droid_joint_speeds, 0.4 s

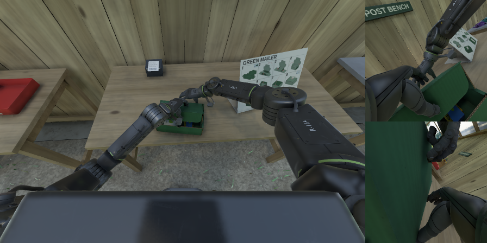R joints 73 20 -106 53 -36 32 89, 620 -35 893, 22 15 -96, 10 98 18, 81, tips 12 -10 103, 18 81 106, 3 90 105, -11 90 102, -24 88 86. L joints 20 21 -42 113 16 -56 36, 501 -5 965, 18 -37 -91, -90 30 -30, 56, tips 13 -4 105, 20 -73 105, 5 -73 105, -8 -34 57, -18 -33 50. Torso joints 818. Base. Head 0 58. Camera 123 1 1474, 53 0 -85, 0 -100 0

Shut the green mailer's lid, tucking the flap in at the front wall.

[0.00, 0.00, 0.00, 0.00, 0.00, 0.00, 0.00, 0.00, 0.002, 0.002, 0.000, 0.000, -0.003, 0.000, 0.000, 0.000, 0.000, 0.000, 0.000, 0.000, 0.000, 0.000, 0.000, 0.01, -0.01, -0.01, -0.04, 0.01, 0.01, -0.02, 0.50, 0.000, -0.003, -0.001, 0.000, 0.000, 0.000, 0.000, 0.000, 0.000, 0.000, 0.001, -0.002, 0.000, 0.000, 0.000, 0.000, 0.000, 0.000, 0.000, 0.00, 0.00]
